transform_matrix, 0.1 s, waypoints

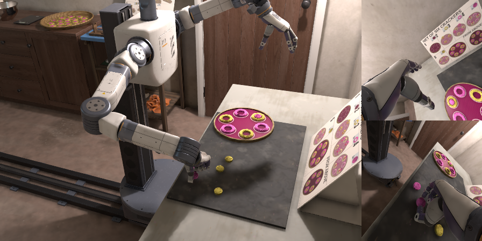R 415 -460 29, 0 0 -100, -5 100 0, 14, tips 17 26 106, 17 66 108, 6 44 67, -9 41 59, -21 41 54. L 599 -16 356, 0 0 -100, -100 0 0, 96, tips 15 12 123, 21 -106 124, 4 -106 125, -13 -107 122, -28 -104 102. Base. Camera 781 -1353 894, -35 76 -54, 92 38 -6
right matrix: -0.999 -0.053 -0.003 0.415 -0.053 0.999 -0.003 -0.460 0.004 -0.003 -1.000 0.029; gripper: 0.014; thumb: 0.017 0.026 0.106; index: 0.017 0.066 0.108; middle: 0.006 0.044 0.067; ring: -0.009 0.041 0.059; little: -0.021 0.041 0.054
left matrix: 0.001 -1.000 0.000 0.599 -1.000 -0.001 0.000 -0.016 0.000 0.000 -1.000 0.356; gripper: 0.096; thumb: 0.015 0.012 0.123; index: 0.021 -0.106 0.124; middle: 0.004 -0.106 0.125; ring: -0.013 -0.107 0.122; little: -0.028 -0.104 0.102
base: 0.000 0.000 0.000

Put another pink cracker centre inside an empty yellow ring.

right matrix: -0.998 -0.070 -0.003 0.416 -0.070 0.998 -0.002 -0.404 0.003 -0.002 -1.000 0.051; gripper: 0.011; thumb: 0.017 0.028 0.105; index: 0.018 0.062 0.106; middle: 0.006 0.044 0.066; ring: -0.010 0.041 0.059; little: -0.020 0.040 0.054
left matrix: 0.001 -1.000 0.000 0.599 -1.000 -0.001 0.000 -0.015 0.000 0.000 -1.000 0.356
